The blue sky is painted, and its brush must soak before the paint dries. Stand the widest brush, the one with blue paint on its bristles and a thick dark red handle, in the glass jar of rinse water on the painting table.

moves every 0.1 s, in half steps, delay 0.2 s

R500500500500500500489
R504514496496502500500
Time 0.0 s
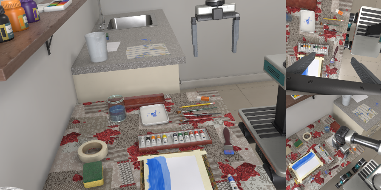C526 R556591510500600500600500502128e637499537

R511536491492504499480
R518568486484506500500
R522596482478508502483
R524616483474510501500
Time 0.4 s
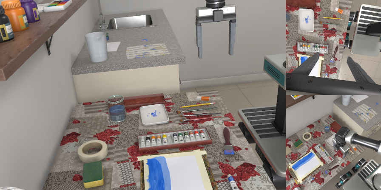C526 R557596509500600497600500500100e637499537

R524624483472512501482
R522628482472512501500
R520628482472512503492
R520628482472512503500
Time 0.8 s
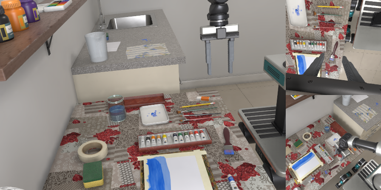C526 R561615506500598482600499495065e635500537

R518628482471512505500
R516626482471512505500
R512626479471512505500
R510614479475512505500
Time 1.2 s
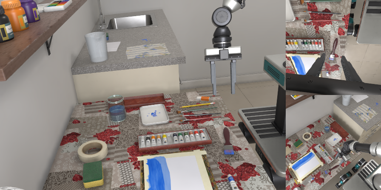C526 R564635502496594467599500489056e625503537

R506598479477510504500
R506568483485508504500
hold
R501514494496502502500
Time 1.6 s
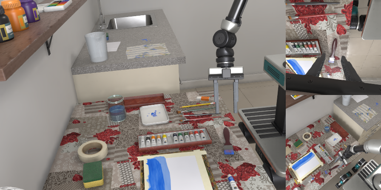C526 R565652499493589455599500483056e610510541

hold
hold
hold
R498518496
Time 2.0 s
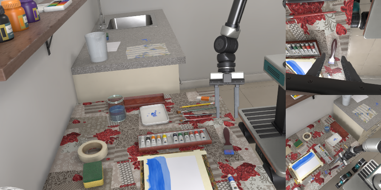C526 R565654498492588454598500482056e608511542

R497538492
R496560485e442542518
R496570483
R496568483
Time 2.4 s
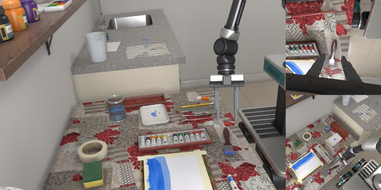C526 R565658497492588454598500482056e603514543

R498558486
R499542490
R499528494
R498516496
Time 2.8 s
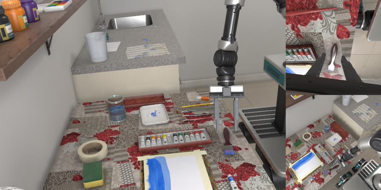C526 R565668495492588454598500482056e594522546

R498508498
hold
hold
hold
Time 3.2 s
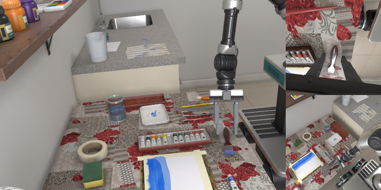C526 R564670494492588454598500482056e592524546

R500500500500500500460
R500500500500500500460
R500500500500500500460
R500500500500500500475
R500498500
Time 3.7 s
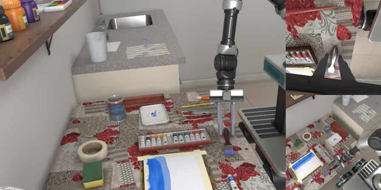C526 R564670494492588454598500482024e592524546

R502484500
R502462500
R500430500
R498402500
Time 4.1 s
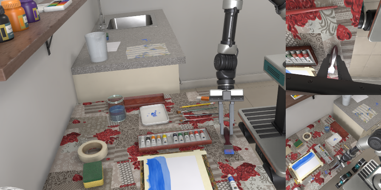C526 R565668494492588454598500482024e594522546

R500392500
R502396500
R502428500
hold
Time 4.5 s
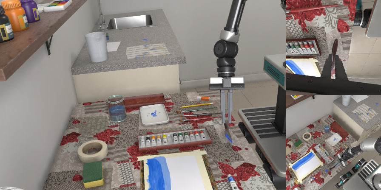C526 R564653494491588454598500482000e608511541

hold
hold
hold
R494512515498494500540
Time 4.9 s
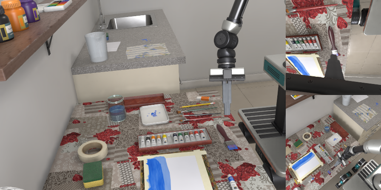C526 R565648494492588454598500482000e613508540

R490528531494486501540
R485548545492478501540
R483562548488474501520
R484574538488472501500
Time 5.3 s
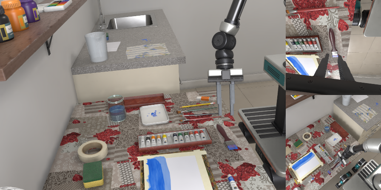C526 R563651498494587451599500487050e608511543

R489582527488472501500
R497578510488472501500
R500566496490474501500
R503548492
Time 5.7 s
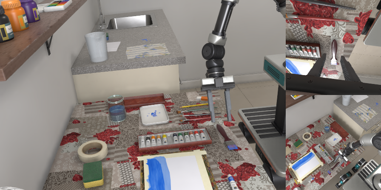C526 R561663503502584445600500503052e594523550

R501532492
R501518494498498500500
R500510498
hold
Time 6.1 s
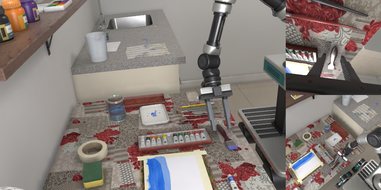C526 R562669502506582443599500511052e588529551

R500502500
hold
R500500500500500500460
R500500500500500500460
R500500500500500500460
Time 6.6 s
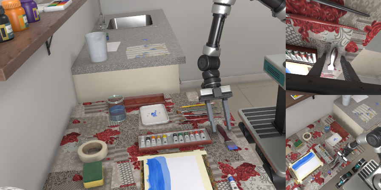C526 R562670502506582443599500511048e588530552

R500500500500500500474
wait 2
R500492500
R500474500
R500446500
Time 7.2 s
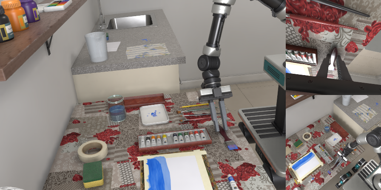C526 R562670502506582443599500511023e588530552

R500414500
R500396500
R502390498
R502412498
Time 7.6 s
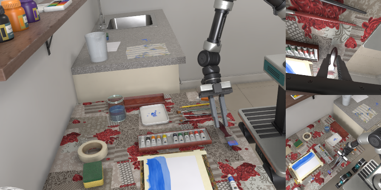C526 R561659502506582443599500510023e595521550

R502444500
hold
hold
hold
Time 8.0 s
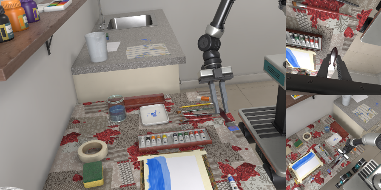C526 R562648502506582443599500511023e603514548

hold
R489486505508496501500
R481470510518490502500
R466450518530486505500
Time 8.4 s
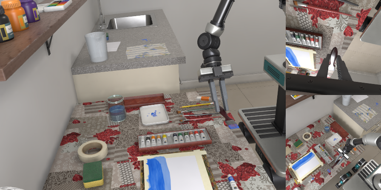C526 R562647502506582443599500511023e604514547

R457438525540482506500
R446432532543480509500
R440430536547478509500
R434432537547478511500
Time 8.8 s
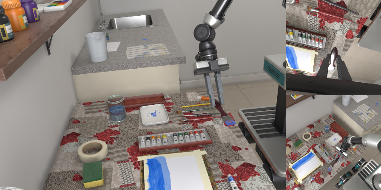C526 R556639505508591460598500520023e610510540

R427436538547478513500
R423440540545478515500
R419444541544478517500
R417448541544478517500
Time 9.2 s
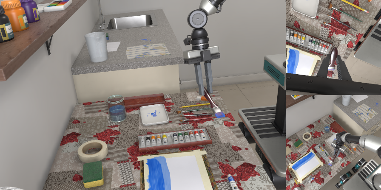C526 R543627512504599487594500533023e613509533

R415450541544478519500
R411454542542478519500
R407458542542478521500
R405460542542478523500
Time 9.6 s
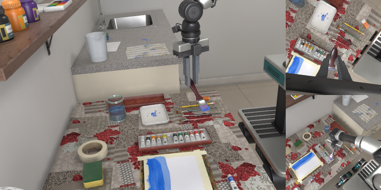C526 R531620518496600508590500543023e612511527

R403464542542478525500
R401466541539478527500
R401470541539478527500
R399474541539478528500
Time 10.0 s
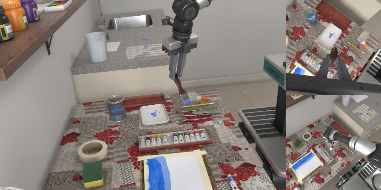C526 R516614524482594529584500554023e609515521

R399476541539478528500
R397478539537478530500
R397482539535478530500
R395486539535476532500
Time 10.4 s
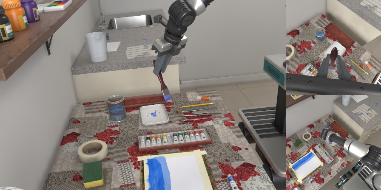C526 R500610531464582544577500563023e606519515

R397490539534476534500
R397492537532476536500
R398496535532478536500
R398500535530478536500
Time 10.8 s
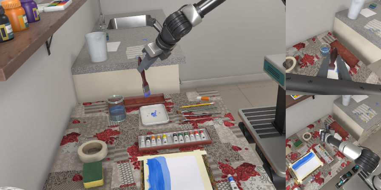C526 R483608537445565552569500573023e602526508

R402504531530478536500
R415506527525480533500
R431506521519482528500
R456504511512488517500
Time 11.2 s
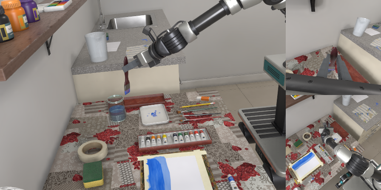C526 R468609542428544554560500580023e598539498

hold
R492500501504498504500
hold
R500500502
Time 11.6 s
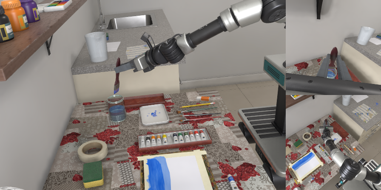C526 R462609543422536552556500583023e597548492

hold
hold
R500516500
R500534502
R500558502
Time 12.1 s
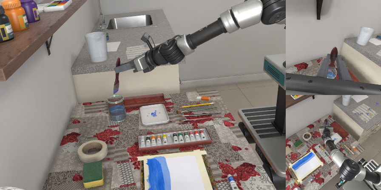C526 R462609543422535552556500583023e597549491

R498574502
R496584502
R494588503
R493590505
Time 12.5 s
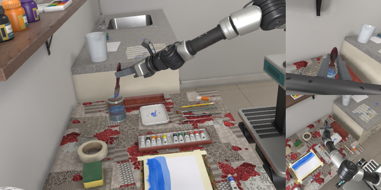C526 R462618544422535552556500583023e595557488

R493588505
R495578506
R496564504
R498548504498500500500
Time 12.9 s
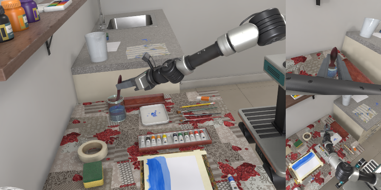C526 R461632544422535552556500583023e592569486

R498534502
R498522502
R498514500
hold
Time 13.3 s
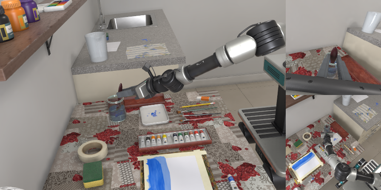C526 R460639545422536552556501583023e591575486

R500502500
hold
hold
R500500500500500500537
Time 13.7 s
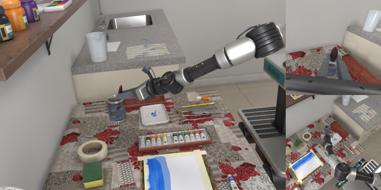C526 R460641545422536552556501583023e591575486

hold
hold
hold
hold
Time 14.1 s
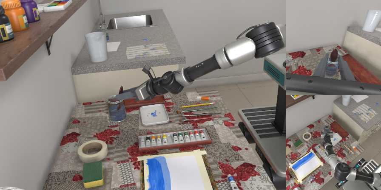C526 R460641545422536552556501583057e591575486

hold
R506492497500500500515
R517480488
R537458474500500500537e540476462
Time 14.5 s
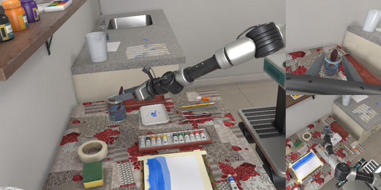C526 R460641545422536552556501583062e591575486

R559436460e564452449
R574418450500500500532e578430446
R585410445e588410453
R580414447e584410465
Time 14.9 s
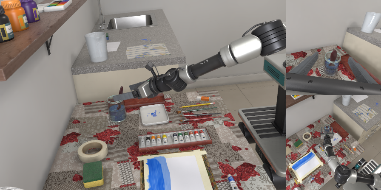C526 R466634541422536552556501583120e599569479

R571426456e573420478
R550446467e552442488
R530470481e528462497
Re512482499
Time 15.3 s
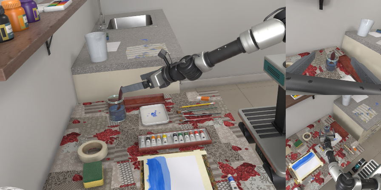C526 R478621533422536551555501583128e612557474

hold
hold
hold
hold
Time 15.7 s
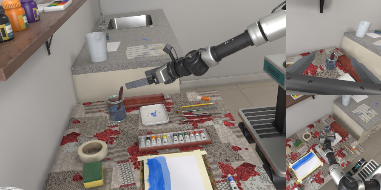C526 R481618531422536552556501583128e613554474

hold
hold
hold
hold
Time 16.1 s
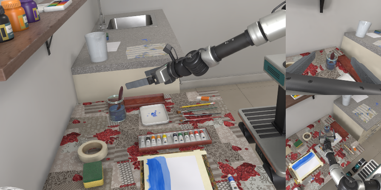C526 R481618531422536552556501583128e613554474

hold
hold
hold
hold
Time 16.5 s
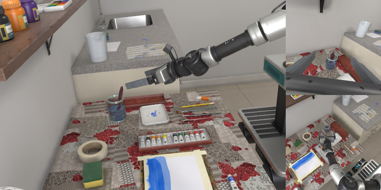C526 R481618531422536552556501583128e613554474

hold
hold
hold
hold
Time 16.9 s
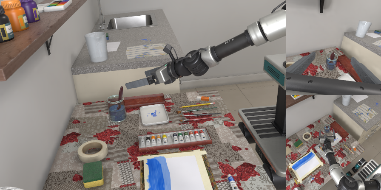C526 R481618531422536552556501583128e613554474

hold
hold
hold
hold
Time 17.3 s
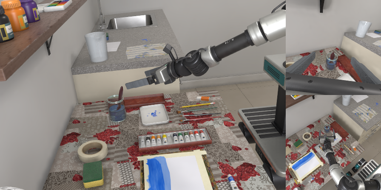C526 R481618531422536552556501583128e613554474

done
